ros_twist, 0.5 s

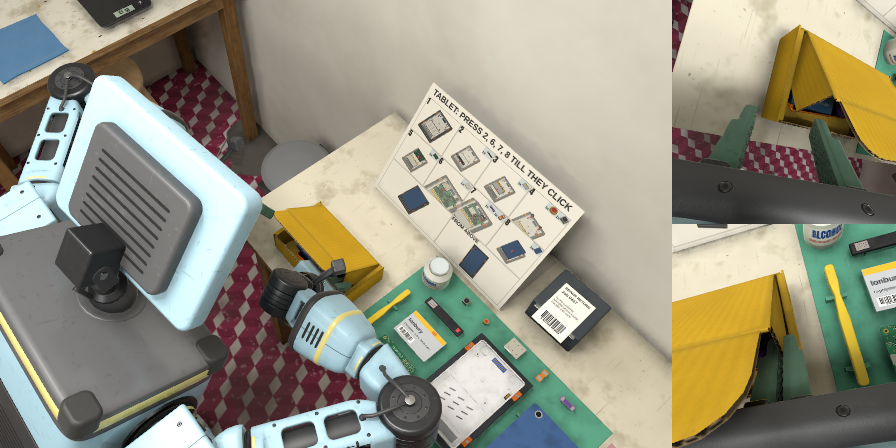R 494 -96 98, 67 0 -74, -2 -100 -2, 2. L 462 140 142, 46 -32 -83, 3 -93 38, 50. Base. Camera 146 -500 1261, 32 39 -86, 77 -64 0

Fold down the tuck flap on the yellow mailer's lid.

right_twist: {linear: {x: 0.001, y: 0.000, z: -0.001}, angular: {x: 0.00, y: 0.00, z: 0.00}}
right_gripper: {position: 0.000}
left_twist: {linear: {x: 0.002, y: -0.022, z: 0.036}, angular: {x: -1.26, y: 0.90, z: -0.01}}
left_gripper: {position: 0.050}
cmd_vel: {linear: {x: 0.000, y: 0.000}, angular: {z: 0.000}}
